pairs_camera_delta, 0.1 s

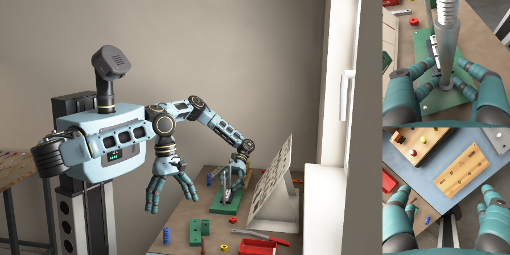R -54 208 1219, 11 99 12, -83 16 -53, 112, tips 19 -66 131, 19 66 131, -19 66 131, -19 -66 131. L 164 258 1902, -40 75 -53, -87 -11 49, 35, tips 18 25 131, 19 -25 131, -19 -18 129, -19 18 129. Base. Camera 1581, -2 -96 -26

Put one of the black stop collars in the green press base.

R: position x=+0 y=+0 z=+0 rotation rx=+0.0 ry=+0.0 rz=-0.1 thumb thumb_x=+0 thumb_y=+0 thumb_z=+0 index index_x=+0 index_y=+0 index_z=+0 middle middle_x=+0 middle_y=+0 middle_z=+0 ring ring_x=+0 ring_y=+0 ring_z=+0 | L: position x=+5 y=-11 z=+6 rotation rx=+0.0 ry=+0.0 rz=-0.1 thumb thumb_x=+0 thumb_y=+0 thumb_z=+0 index index_x=+0 index_y=+0 index_z=+0 middle middle_x=+0 middle_y=+2 middle_z=-1 ring ring_x=+0 ring_y=-4 ring_z=-2 | base forward=+0 left=+0 turn_left=+0.0
